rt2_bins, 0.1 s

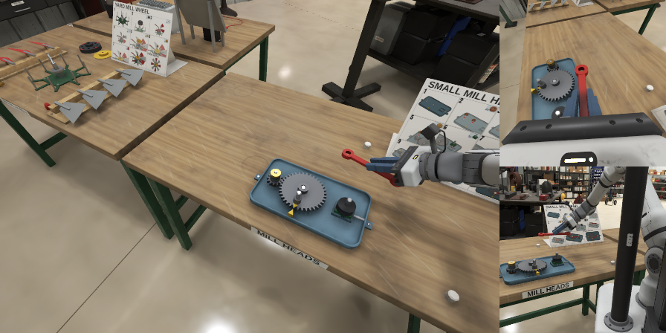R 447 483 174, -27 76 -59, 94 35 2, 15. Base. Head 65 49. Camera -44 221 669, 28 60 -75, 91 -42 0

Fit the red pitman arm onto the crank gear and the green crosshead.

0 120 127 124 128 127 143 239 128 128 128 128 128
